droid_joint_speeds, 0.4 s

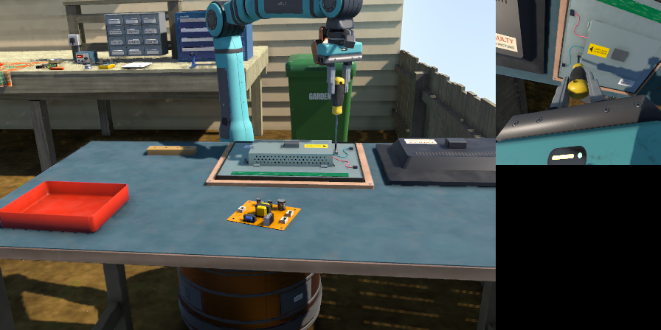R joints -42 -11 101 0 91 -164, 412 322 1056, -2 -1 -100, 44 -90 0, 31. Base. Camera 1706 240 1296, -93 -12 -33, -12 99 -4

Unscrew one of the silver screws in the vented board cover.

[0.02, -0.01, 0.01, 0.03, -0.02, 1.93, 1.00, 0.000, 0.000, 0.000]
